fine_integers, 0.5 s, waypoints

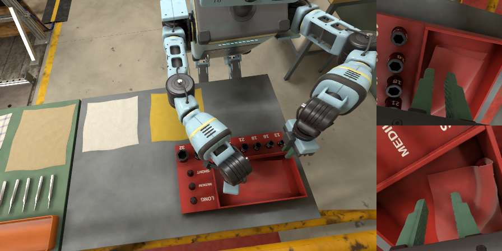R 708 -128 39, 2 8 -100, -96 29 0, 32. L 648 79 112, 20 -5 -98, 98 0 20, 16. Base. Camera 796 -256 775, -42 0 -91, 13 99 -6
70807,-12846,3916,-18279,24747,741,3200,64823,7854,11245,21004,20803,1622,1569,0,0,0

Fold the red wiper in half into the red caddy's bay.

70675,-12887,2234,-18309,24939,1211,3200,64812,7860,11260,21004,20802,1623,1569,7,-8,0
